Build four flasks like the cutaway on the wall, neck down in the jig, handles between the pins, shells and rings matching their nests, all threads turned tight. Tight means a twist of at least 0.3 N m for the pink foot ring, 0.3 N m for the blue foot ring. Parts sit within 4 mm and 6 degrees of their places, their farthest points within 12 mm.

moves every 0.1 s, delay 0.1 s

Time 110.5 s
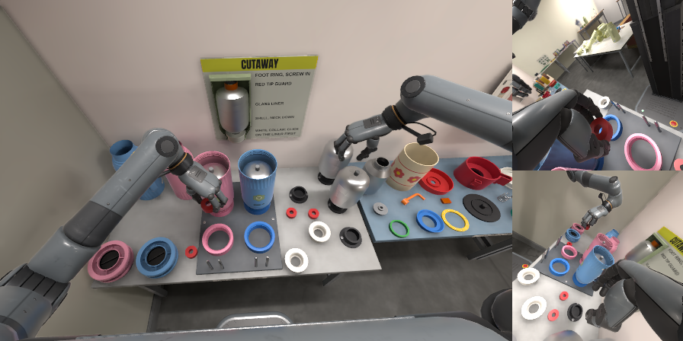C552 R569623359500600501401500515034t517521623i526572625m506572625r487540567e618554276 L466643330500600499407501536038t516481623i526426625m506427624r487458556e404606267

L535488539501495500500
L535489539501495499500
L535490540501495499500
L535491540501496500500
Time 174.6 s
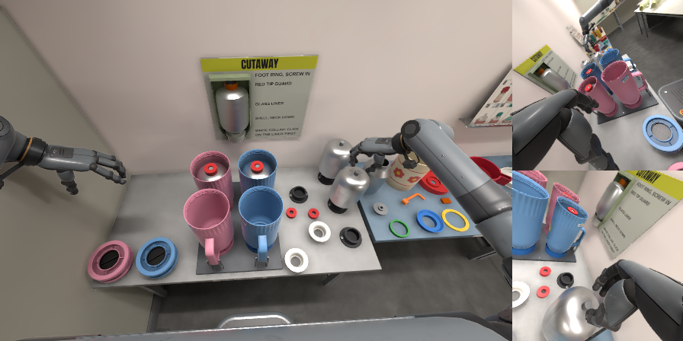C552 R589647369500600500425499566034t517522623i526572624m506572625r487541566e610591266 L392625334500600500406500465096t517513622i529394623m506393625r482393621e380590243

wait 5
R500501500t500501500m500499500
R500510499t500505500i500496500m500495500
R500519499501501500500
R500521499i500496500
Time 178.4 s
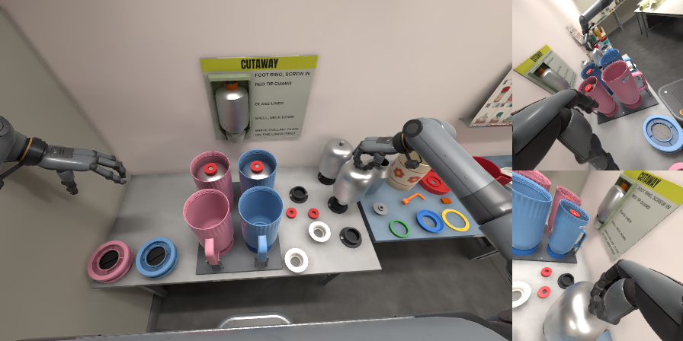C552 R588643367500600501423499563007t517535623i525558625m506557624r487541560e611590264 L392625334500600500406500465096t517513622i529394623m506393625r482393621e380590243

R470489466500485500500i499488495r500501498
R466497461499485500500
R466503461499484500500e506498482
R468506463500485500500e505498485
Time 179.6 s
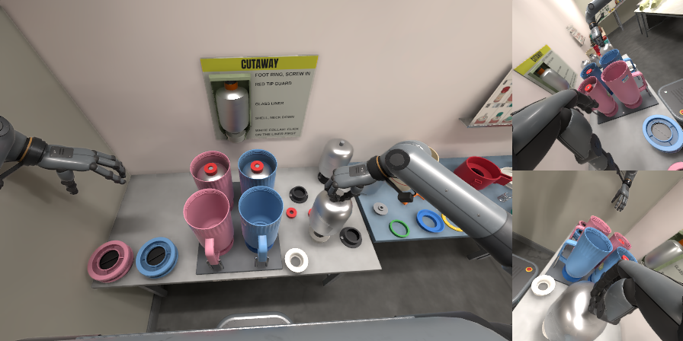C552 R560643335500600501402500521007t517535623i525558624m506557624r487542557e616589250 L392625334500600500406500465096t517513622i529394623m506393625r482393621e380590243

hold
hold
hold
hold
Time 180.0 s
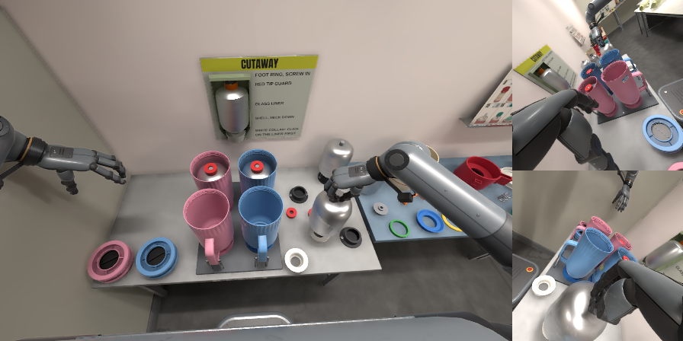C552 R560643335500600501402500520007t517535623i525558624m506557624r487542557e616589250 L392625334500600500406500465096t517513622i529394623m506393625r482393621e380590243

hold
hold
hold
hold
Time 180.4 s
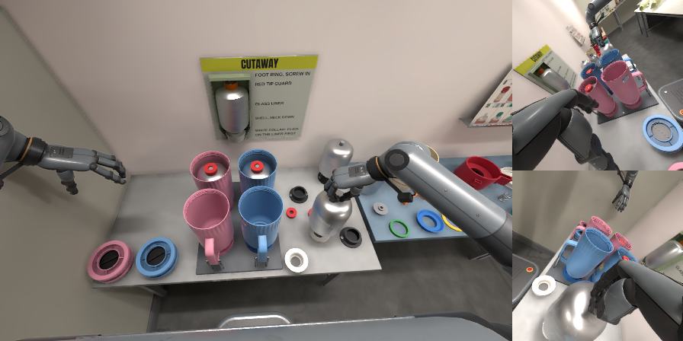C552 R560643335500600501402500520007t517535623i525558624m506557624r487542557e616589250 L392625334500600500407500465096t517513622i529394623m506393625r482393621e380590243

hold
hold
hold
hold
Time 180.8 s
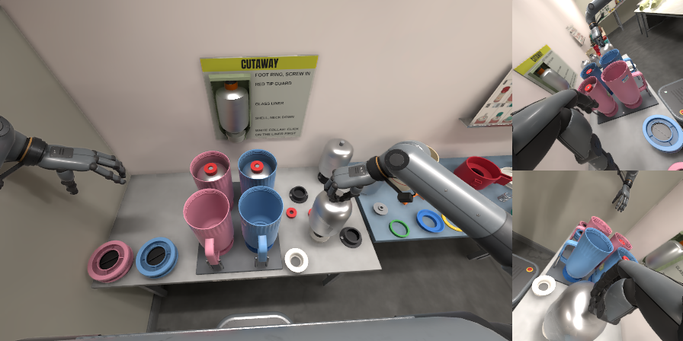C552 R560643335500600501402500520007t517535623i525558624m506557624r487542557e616589250 L392625334500600500406500465096t517513622i529394623m506393625r482393621e380590243

hold
hold
hold
hold
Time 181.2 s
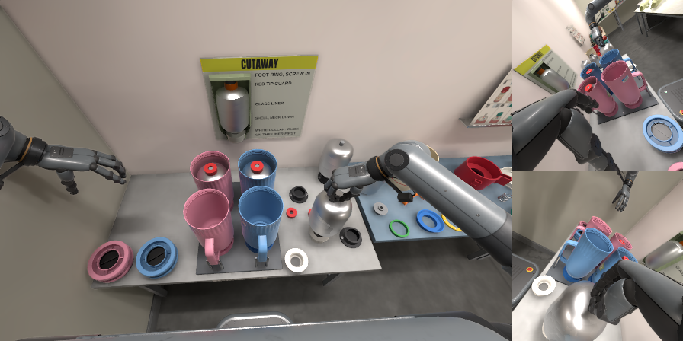C552 R560643335500600501402500520007t517535623i525558624m506557624r487542557e616589250 L392625334500600500406500465096t517513622i529394623m506393625r482393621e380590243

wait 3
R501502500
R501505501
R501506502
R501506502
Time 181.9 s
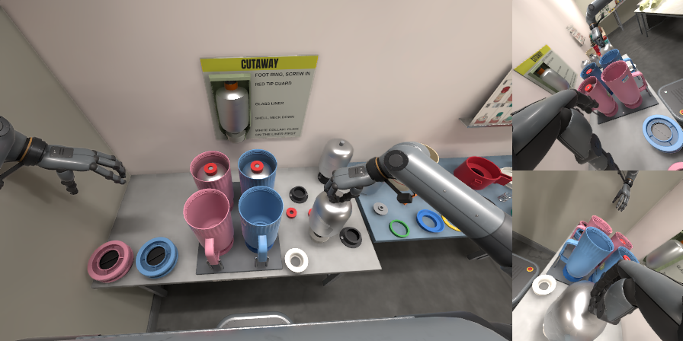C552 R560645335500600501402500520007t517535623i525558624m506557624r487542557e615589250 L392625334500600500406500465096t517513622i529394623m506393625r482393621e380590243

R500509501
R500511500
R500507499
hold
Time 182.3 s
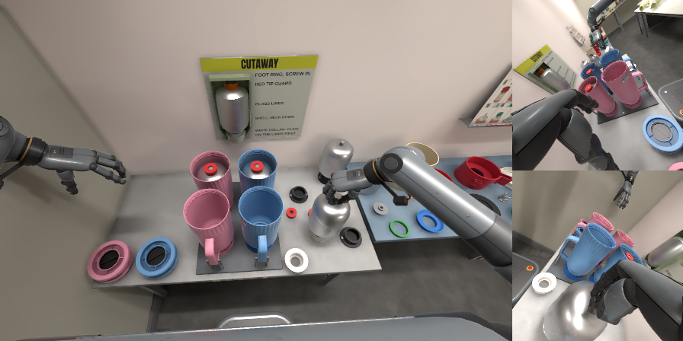C552 R561649336500600501402500520007t517535623i525558624m506557624r487542557e614591250 L392625334500600500406500465096t517513622i529394623m506393625r482393621e380590243

hold
hold
hold
R502503497501500501500
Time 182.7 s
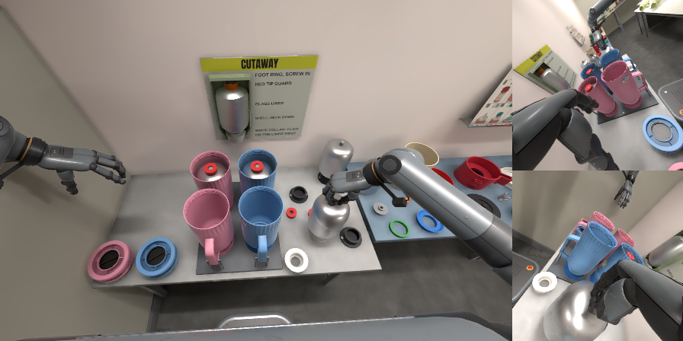C552 R561650336500600501402500520007t517535623i525558624m506557624r487542557e614591250 L392625334500600500406500465096t517513622i529394623m506393625r482393621e380590243

R504508494502500502500
R503510495
R501509498
R500508500
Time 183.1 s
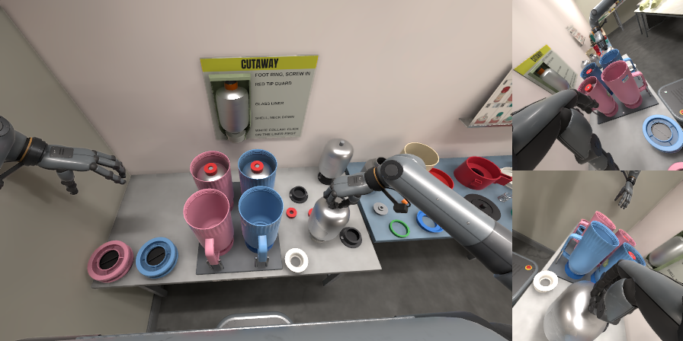C552 R562653334498600503402498520007t517535623i525558624m506557624r487542557e614592248 L392625334500600500406500465096t517513622i529394623m506393625r482393621e380590243

R500510499
R501512499
R502513499
R502513499499500500500
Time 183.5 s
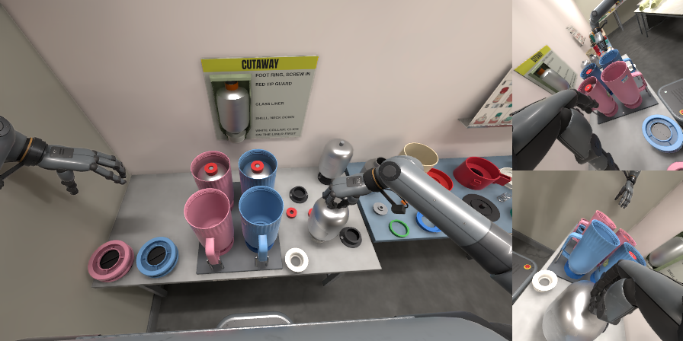C552 R562654336498600504402498520006t517535623i525558624m506557624r487542557e614593249 L393625334500600500406500465096t517513622i529394623m506393625r482393621e381591244

hold
R501513499
hold
hold
R501506499
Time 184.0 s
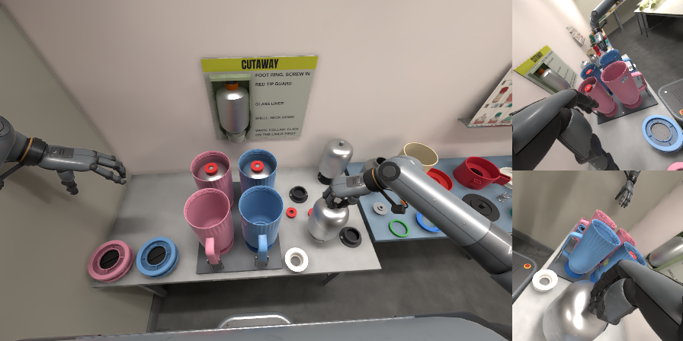C552 R562654336499600504402498520006t517535623i525558624m506557624r487542557e614593249 L393625334500600500407500465096t517513622i529394623m506393625r482393621e381591244

R501498499
R500489500 L500500502
R500478500 L500499500
R500464499500499500500
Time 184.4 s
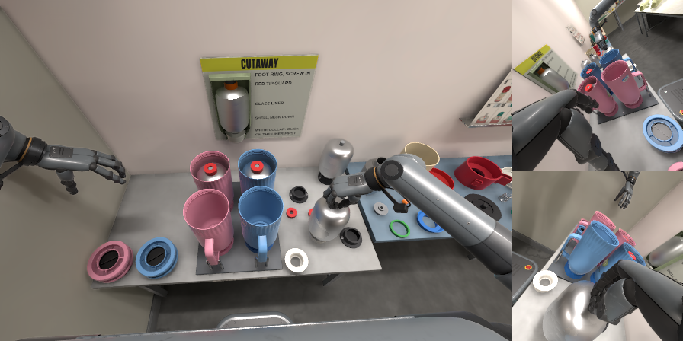C552 R561651334498600503402498520007t517535623i525558624m506557624r487542557e614592247 L392625334500600499407500465096t517513622i529394623m506393625r482393621e380590242

R500455498500498500500
R500449499500497500500
R500448500500496501500
R500447501500496501500
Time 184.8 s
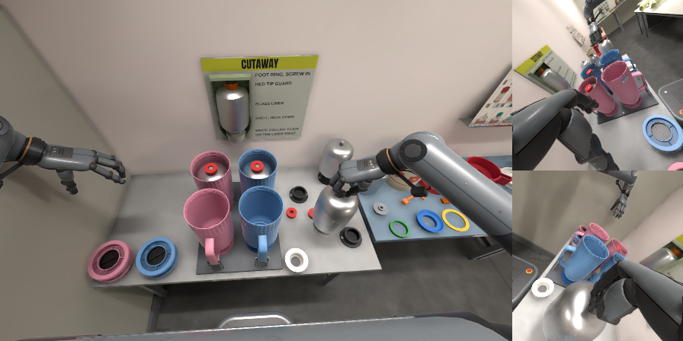C552 R562632334498600503401498517007t517535623i525558624m506557624r487542557e618585248 L392624334500600500406500465096t517513622i529394623m506393625r482393621e380590243

R499446500499496500500
R498446499499496500500
R496447499500496500500
R493448499500496500500
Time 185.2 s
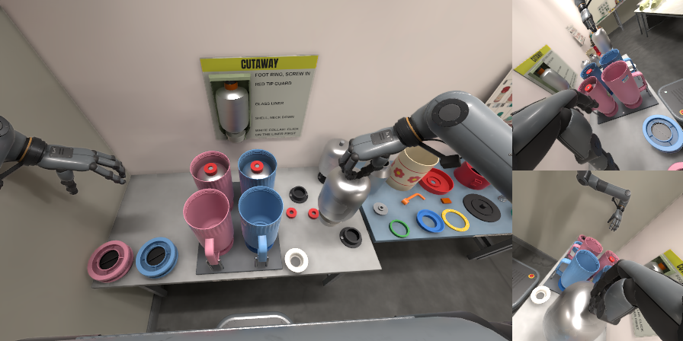C552 R561609334498600503401498511007t517535623i525558624m506557624r487542557e620578252 L392624334500600500406500465096t517513622i529394623m506393625r482393621e380590243

R488449499499496500500
R480452499499496501500
R473456499500496501500
R465462498500496500500e494486529
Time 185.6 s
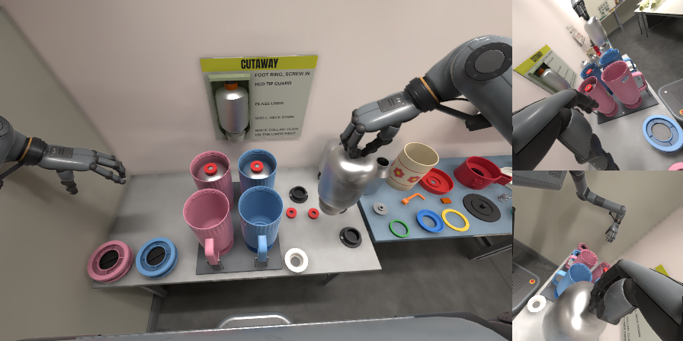C552 R554588333498600502400498505007t517535623i525558624m506557624r487542557e620572260 L392624334500600500406500465096t517513622i529394623m506393625r482393621e380590243

R459468496500496500500e491488531
R454477496500495501500e487494533
R450484497500495501500
R449490497500495501500 L500500500
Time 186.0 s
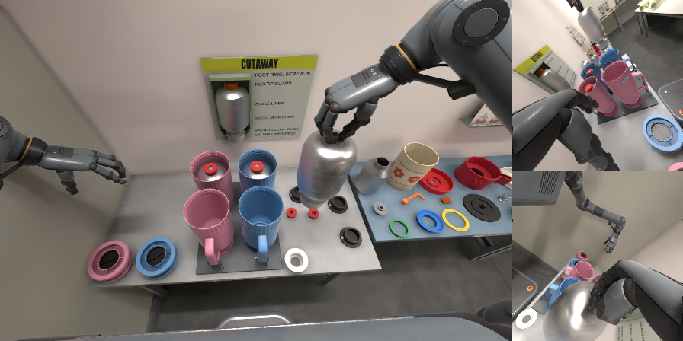C552 R536577332498600502400498498007t517535623i525558624m506557624r487542557e616568274 L392624334500600500406500465096t517513622i529394623m506393625r482393621e380590243

R448494497500495501500
R448498496500495501500
R448499496500495501500
R448500496500495501500
